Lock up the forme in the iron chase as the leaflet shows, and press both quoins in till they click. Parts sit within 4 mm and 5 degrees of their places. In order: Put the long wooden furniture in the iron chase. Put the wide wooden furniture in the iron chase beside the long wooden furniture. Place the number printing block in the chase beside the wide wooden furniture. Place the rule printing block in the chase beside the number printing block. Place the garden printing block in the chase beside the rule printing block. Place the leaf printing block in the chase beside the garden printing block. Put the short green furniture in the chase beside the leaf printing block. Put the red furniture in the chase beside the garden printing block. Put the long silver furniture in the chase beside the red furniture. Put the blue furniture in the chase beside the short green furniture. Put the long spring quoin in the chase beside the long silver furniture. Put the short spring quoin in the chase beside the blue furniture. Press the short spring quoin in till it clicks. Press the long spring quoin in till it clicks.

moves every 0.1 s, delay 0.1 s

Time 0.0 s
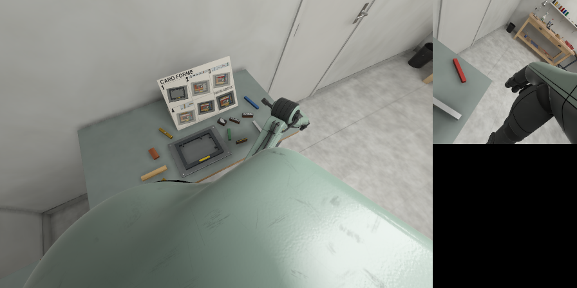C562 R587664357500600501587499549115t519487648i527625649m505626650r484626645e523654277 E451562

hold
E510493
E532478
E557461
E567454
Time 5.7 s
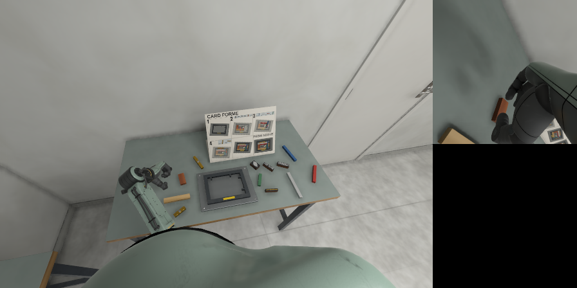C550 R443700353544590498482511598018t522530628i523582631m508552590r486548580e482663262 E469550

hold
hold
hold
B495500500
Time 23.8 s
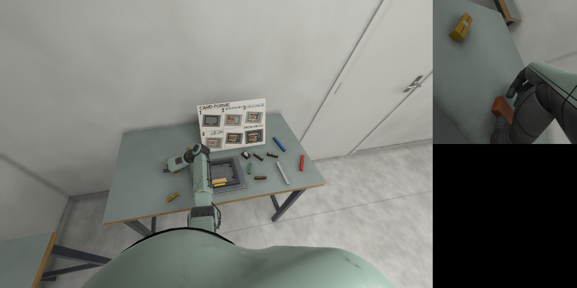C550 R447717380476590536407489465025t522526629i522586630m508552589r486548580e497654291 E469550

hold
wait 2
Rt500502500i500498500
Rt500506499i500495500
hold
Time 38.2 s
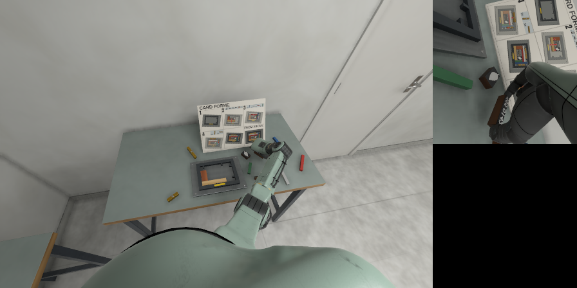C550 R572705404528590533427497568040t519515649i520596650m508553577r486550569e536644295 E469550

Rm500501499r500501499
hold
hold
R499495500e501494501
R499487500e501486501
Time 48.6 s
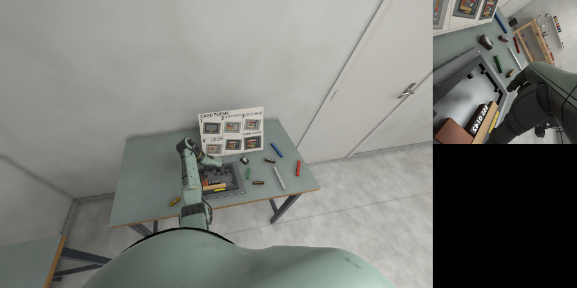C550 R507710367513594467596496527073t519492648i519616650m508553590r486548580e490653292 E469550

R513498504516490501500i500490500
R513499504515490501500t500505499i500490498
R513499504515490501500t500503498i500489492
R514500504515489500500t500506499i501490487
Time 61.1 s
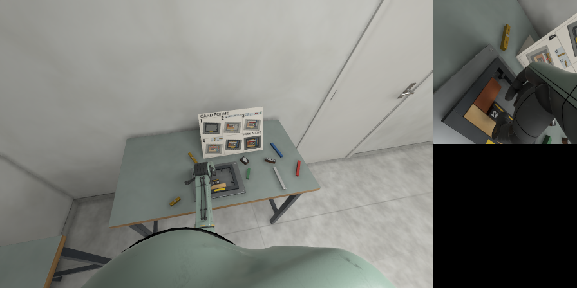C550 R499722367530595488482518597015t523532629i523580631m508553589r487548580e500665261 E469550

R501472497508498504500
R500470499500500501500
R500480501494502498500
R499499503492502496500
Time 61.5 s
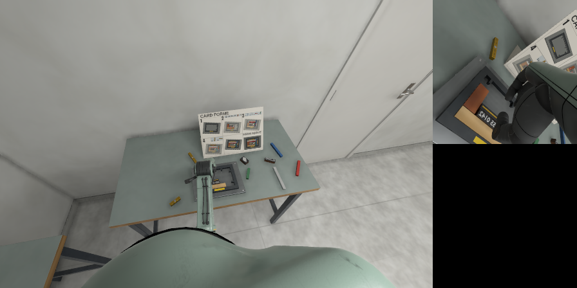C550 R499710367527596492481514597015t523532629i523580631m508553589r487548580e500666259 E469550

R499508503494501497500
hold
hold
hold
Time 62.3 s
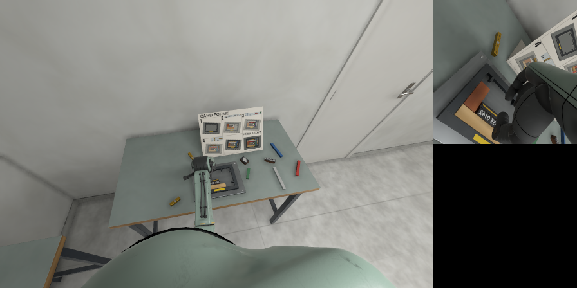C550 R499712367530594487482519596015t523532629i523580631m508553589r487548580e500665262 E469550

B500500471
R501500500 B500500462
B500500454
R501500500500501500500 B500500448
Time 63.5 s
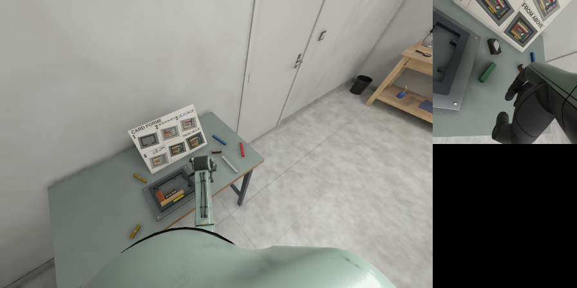C550 R499712367530595487483519597015t523532629i523580631m508553589r487548580e500665262 E469550

R499500499 B500500457
B500500465
B500500474
R499500500 B500500484
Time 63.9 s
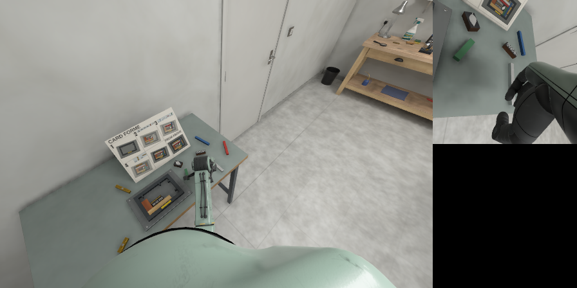C550 R499712367530595487483519597015t523532629i523580631m508553589r487548580e499665262 E469550

R498500500 B501500493
R499500500500499499500 B506500499
B516500501
B528500501
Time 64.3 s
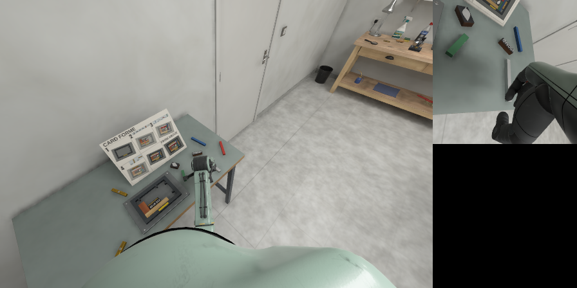C550 R499711367530594487482519597015t523532629i523580631m508553589r487548580e499665262 E469550

B539500500
B547500500
B552500500
B555500499
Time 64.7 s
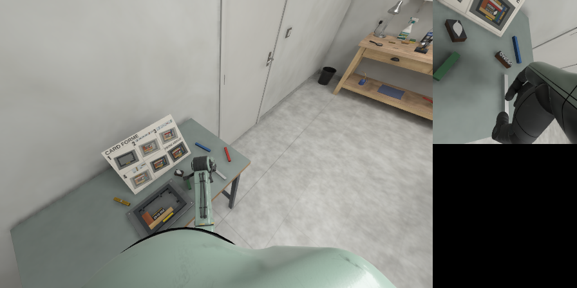C550 R499712367531594487482519596015t523532629i523580631m508553589r487548580e501665259 E469550

R500499499 B556500499
B552500500
B547500500
B540500499
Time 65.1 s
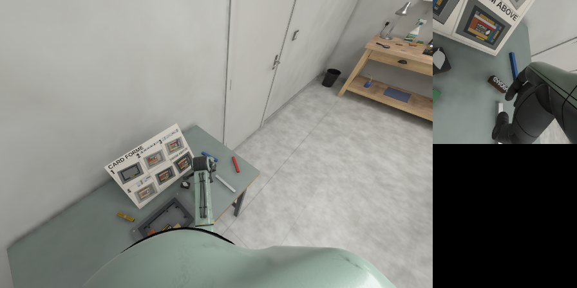C550 R499712366531594487482519596015t523532629i523580631m508553589r487548580e500665261 E469550

B531500499
B520500500
hold
hold
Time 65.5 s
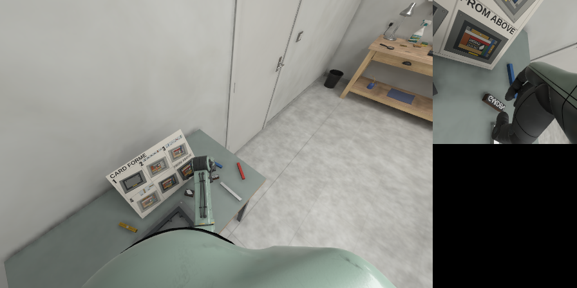C550 R499712366531594486482520596015t523532629i523580631m508553589r487548580e500665261 E469550

hold
hold
hold
hold
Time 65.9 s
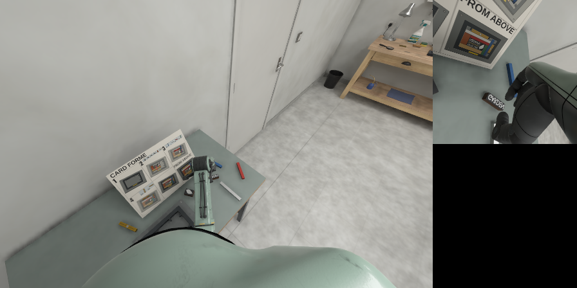C550 R499712367531594487482519596015t523532629i523580631m508553589r487548580e499665262 E469550

E509500
E532500
E565500
E596500
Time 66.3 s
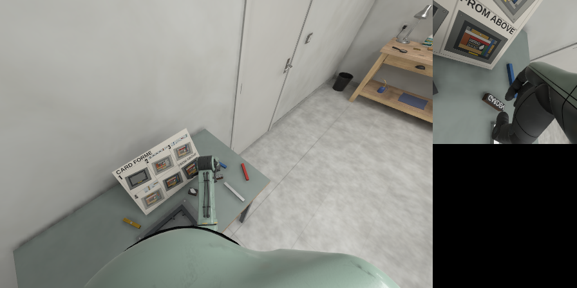C550 R509712367530594485489519598015t523532629i523580631m508553589r487548580e502665263 E473550

E614500
E615500
E598500
E566500
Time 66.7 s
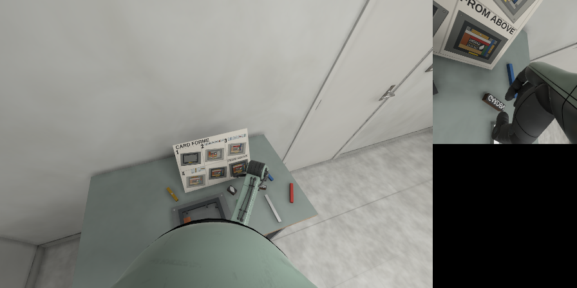C550 R572712352519594473535519592015t523532629i523580631m508553589r487548580e518665261 E500550

hold
hold
hold
hold
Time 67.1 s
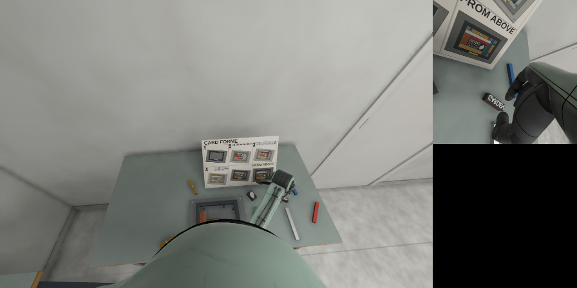C550 R592712339514594470550519584015t523532629i523580631m508553589r487548580e523665260 E510550

hold
hold
R502498500501506500500
R503496500503512500500
R504496501504515501500
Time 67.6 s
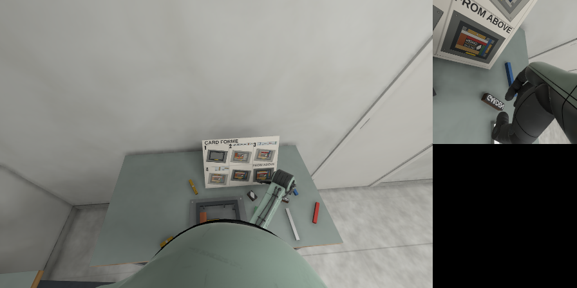C550 R592711339512595471557518580015t523532629i523580631m508553589r487548580e523665260 E510550

R505498501504517501500
R506499500504519500500
R505499500504519500500
R504499501504518500500
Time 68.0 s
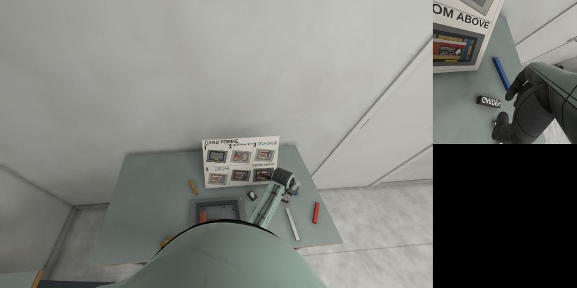C550 R594710339503597475577514562015t523532629i523580631m508553589r487548580e524665262 E510550

R504500501505518500500
R504501500504518500500
R504501500504518500500
R504502500504518500500
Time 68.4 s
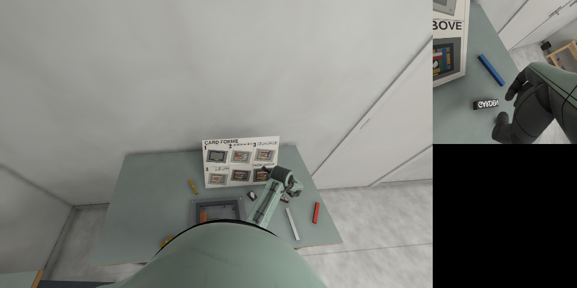C550 R596711340496598482592511539015t523532629i523580631m508553589r487548580e525664264 E510550

R503502499504518500500
R503501500504518500500
R503501500503518500500
R503502500503519500500
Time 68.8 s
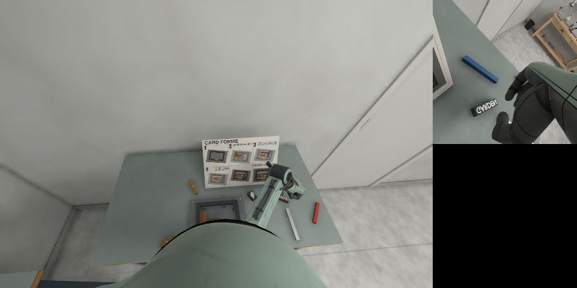C550 R597711340492599490599509512015t523532629i523580631m508553589r487548580e526663266 E510550

R503502500503519500500
R502502499503518500500
R502501499503518500500
R502502499503518501500
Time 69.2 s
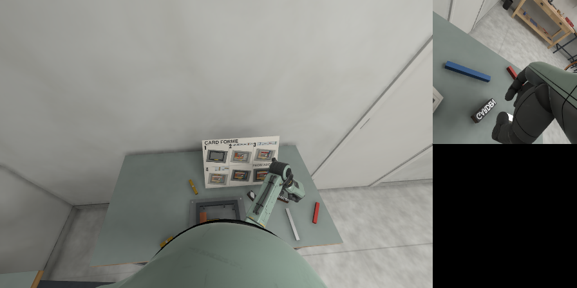C550 R598712340490599498598510484015t523532629i523580631m508553589r487548580e528662269 E510550

R503502500502518501500
R503502500502519501500
R502502500502519501500
R502502500502518501500
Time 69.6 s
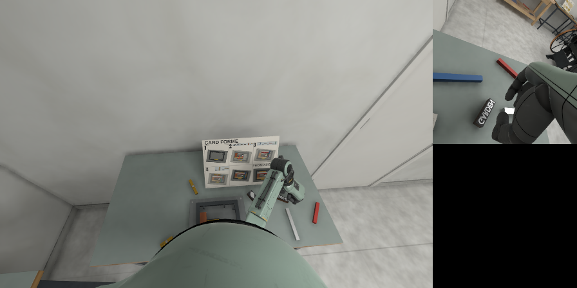C550 R599713340489599504591512460015t523532629i523580631m508553589r487548580e530661273 E510550

R502502499502518501500
R502501500502519501500
R502502500502519501500
R502502500502518501500
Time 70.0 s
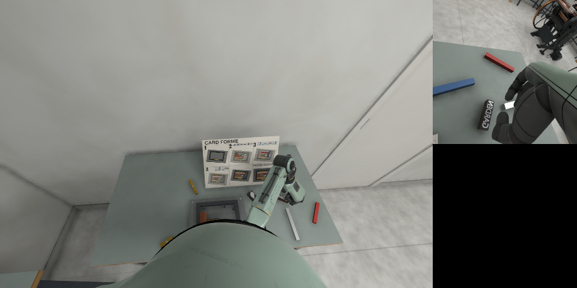C550 R600714341490599511576515436015t523532629i523580631m508553589r487548580e533658278 E510550

R501503499502518502500
R501502500501518501500
R501502500501519501500
R502502500501519501500
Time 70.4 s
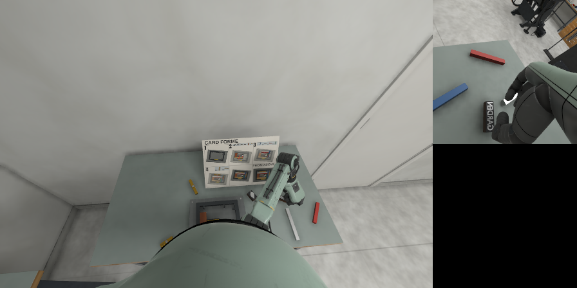C550 R601715341492598517551518416015t523532629i523580631m508553589r487548580e538655283 E510550

R502503500501518502500
R501503500501518502500
R501503500501519501500
R501503500501519501500
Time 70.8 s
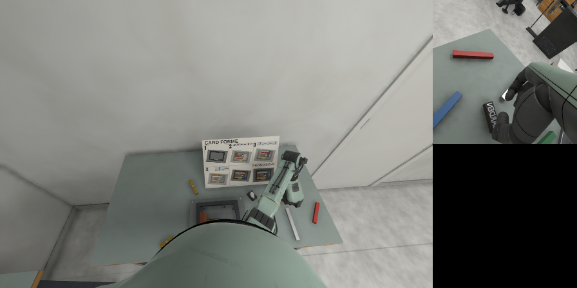C550 R601717341495598520528520406015t523532629i523580631m508553589r487548580e541652286 E510550

R501503500500518501500
R501503500500518501500
R500504500500519501500
R500504500500519501500
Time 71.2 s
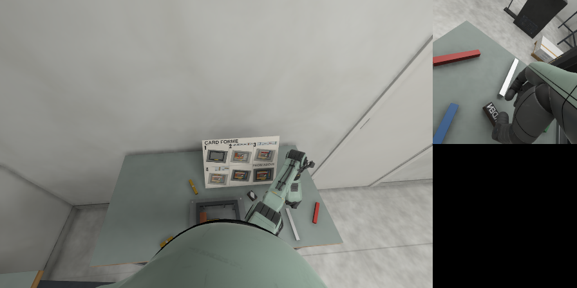C550 R602718341500598521500521402015t523532629i523580631m508553589r487548580e546648290 E510550

R501503501499518501500
R501503501499518501500
R500504500499517500500
R499506500499513500500
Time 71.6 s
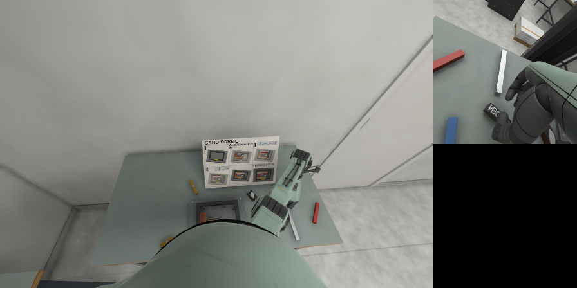C550 R602720341505598519472520406015t523532629i523580631m508553589r487548580e551643294 E510550

R499506500500509500500
R500504500
R500501500500501500500
hold
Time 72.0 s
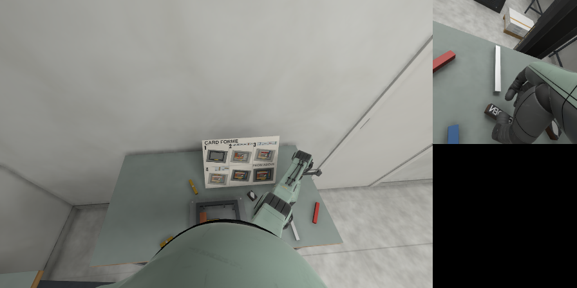C550 R602722341508598518462519410015t523532629i523580631m508553589r487548580e553641295 E510550

hold
R501508501
R502516502
R502518502
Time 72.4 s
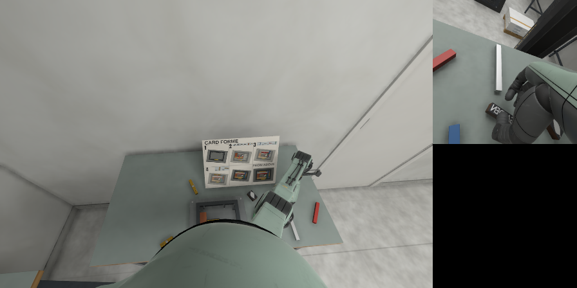C550 R603725341508598517462519410015t523532629i523580631m508553589r487548580e554640296 E510550

R501516502
R501513501501500500500
R500509500
R500505499
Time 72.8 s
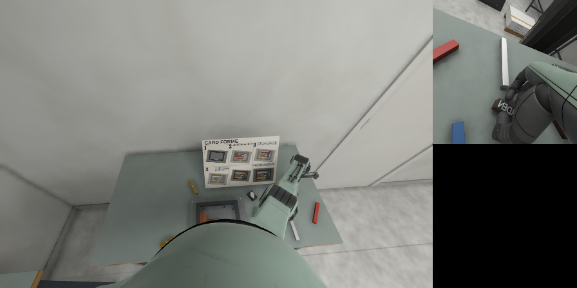C550 R603731342507598518462519410015t523532629i523580631m508553589r487548580e557635300 E510550

hold
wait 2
Rt499502500i500498500
Rt500505500i501495500
hold
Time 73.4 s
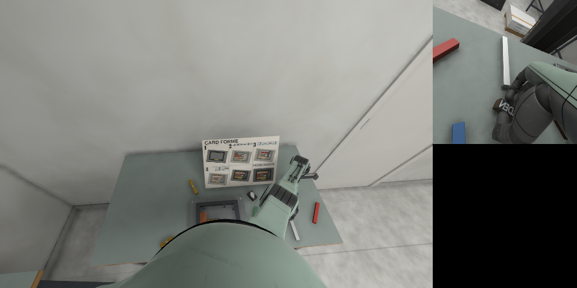C550 R603732342508598518462520410012t522534629i523578631m508553589r487548580e557635300 E510550

Ri501495500
Rt500502500i500495500
Ri500495500
Rt500497500i500499500
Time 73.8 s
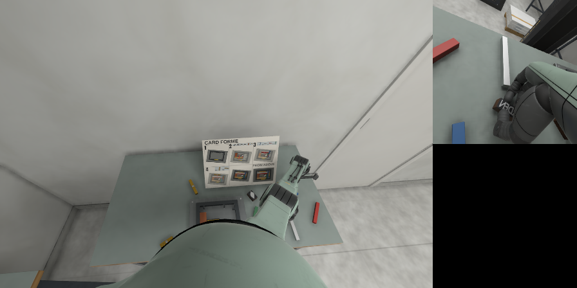C550 R603732342508598518462520410007t522537629i524573631m508553589r487548580e557635300 E510550

Rt500500499i500498498m500500499r500500499
Rt501504498i501496497m500500496r500500496
Rt500507498i501493497
Rm500500496r500500496
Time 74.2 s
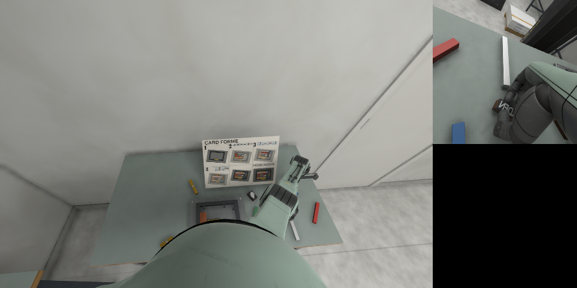C550 R603732342508598518462520410006t523537628i524572630m508553586r487548576e557635300 E510550

Rt500506498m500500496r500500497
Rm500500496r500500497
R500497500t501507497m500500496r500501497
R499493500m500500496r500501497
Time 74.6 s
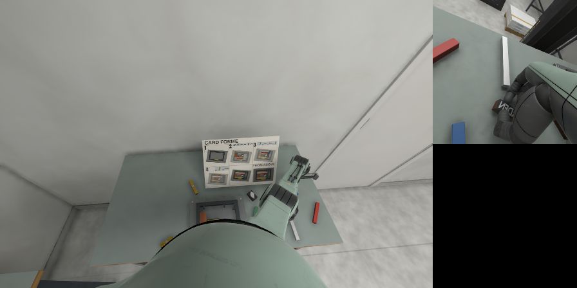C550 R603732342508598518462520410006t522537629i524571630m508553582r487548573e557635300 E510550

R499489500
R500487500i501494497m500500497r500501497
R500486500m500501497r500501497
R500487500
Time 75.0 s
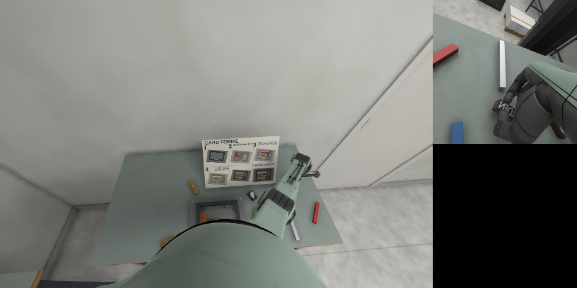C550 R603726342508598518462520410006t522537629i524571631m508553578r487550569e555639297 E510550

R500492500m500501498r500501498
hold
hold
hold
R498493504500497500500
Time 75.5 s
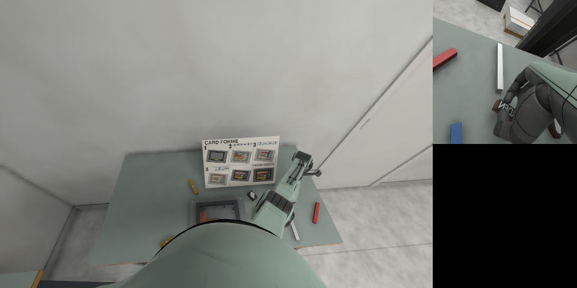C550 R603724342508598518462520410007t522537629i524571631m508554576r487551567e554639297 E510550

R495486508500494500500
R491484515500489498500
R488486520500484497500
R486488521499481497500
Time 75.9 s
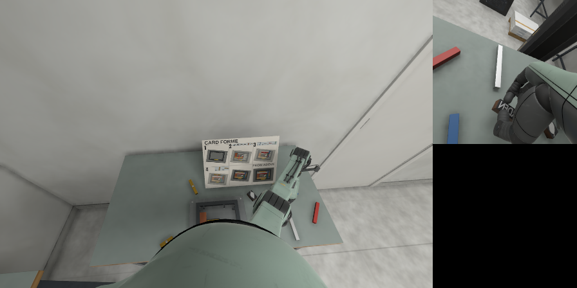C550 R601719346507598519471520407007t522537629i524571631m508554576r487551567e551641297 E510550

R486489520499481497500
R486490519500482496500
R485491516500482496500
R483492514500482496500
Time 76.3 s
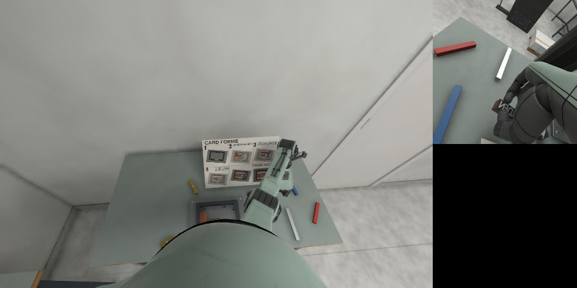C550 R594714355506598520503520402007t522537629i524571631m508554576r487551567e542644299 E510550

R483492513500482496500
R482494511499482495500
R482494509499481495500
R482495507499482495500
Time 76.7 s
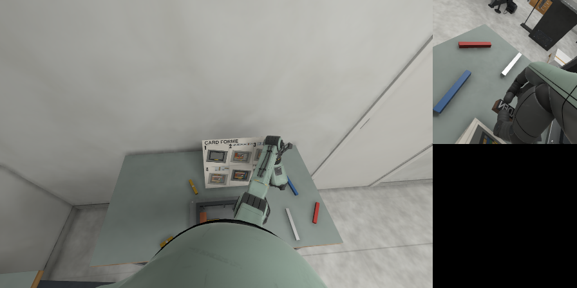C550 R586711361507598521532518407007t522537629i524571631m508554576r487551567e533649296 E510550

R481495506499482495500
R481495505499482495500
R481496504499482495500
R481497504499482495500
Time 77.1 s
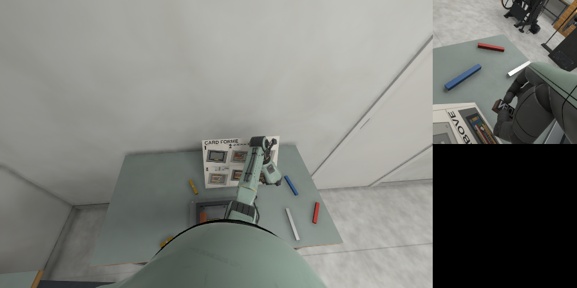C550 R579708363507597521555514417007t522537629i524571631m508554576r487551567e527653292 E510550

R481497503499482495500
R482497502499482495500
R482497501499482496500
R482497500499482496500
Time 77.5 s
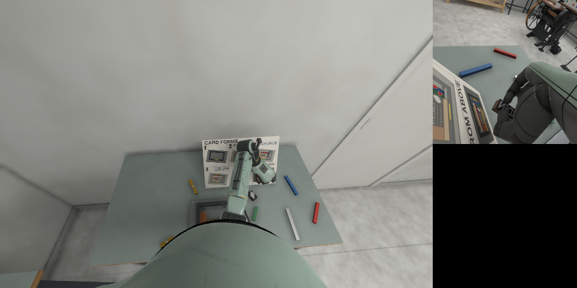C550 R570707364509597522579507439007t522537629i524571631m508554576r487551567e519659283 E510550

R482498499499482496500
R482499499499482496500
R482499499499482496500
R482498499499482496500
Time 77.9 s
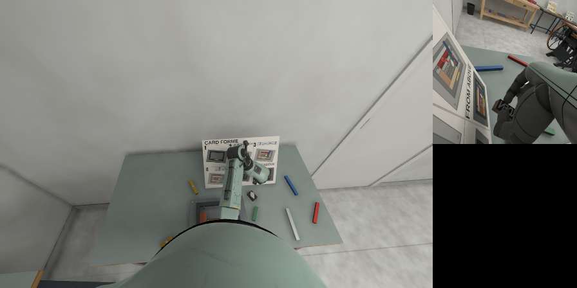C550 R562706364509597522593500463007t522537629i524571631m508554576r487551567e514663273 E510550

R482498499499481496500
R483499498499481496500
R483500497498482497500
R483500496498482498500
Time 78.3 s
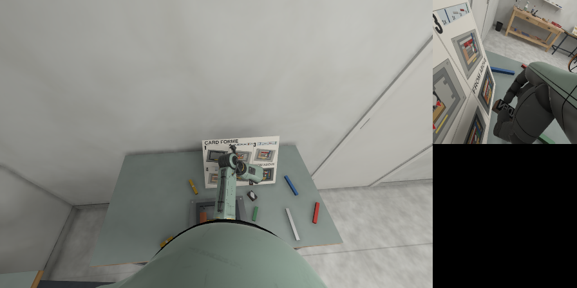C550 R555705363508597523599494487007t522537629i524571631m508554576r487551567e512665265 E510550

R483499497498482498500
R483499496498481498500
R483500496498481498500
R483501495498482498500
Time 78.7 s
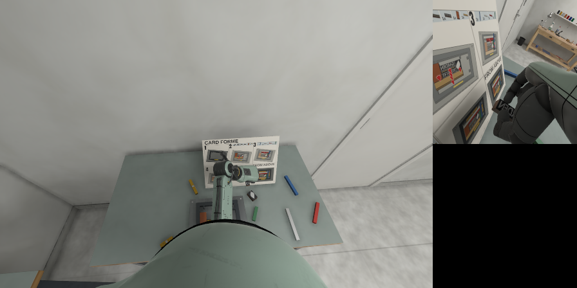C550 R547705362506598521598491516007t522537629i524571631m508554576r487551567e511667256 E510550

R483501495498482499500
R484501495498481500500
R484501494497481500500
R484501493497482500500
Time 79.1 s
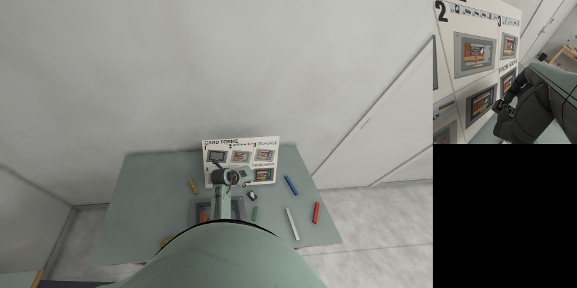C550 R539705359502598518588490547007t522537629i524571631m508554576r487551567e510668245 E510550

R483501494497482500500
R483502494496481500500
R484502493496481501500
R484502492496482501500
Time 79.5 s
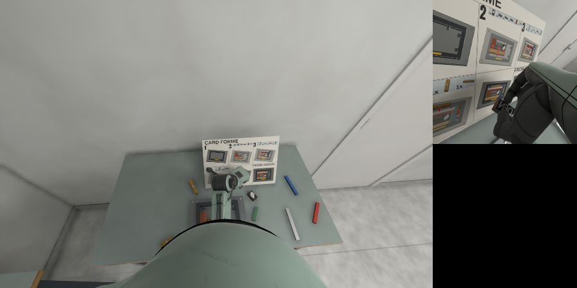C550 R531706356498599512571493570007t522537629i524571631m508554576r487551567e510668239 E510550

R484502492495482501500
R484503492495482501500
R483503492495482502500
R483503491494482502500
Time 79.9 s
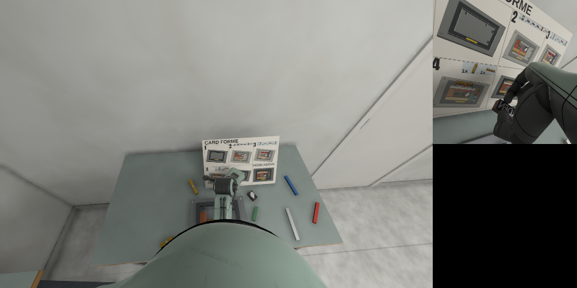C550 R524707352496600505552498586007t522537629i524571631m508554576r487551567e510667237 E510550

R483504490494482501500
R482504490494483501500
R482504490493483502500
R481505489493482502500
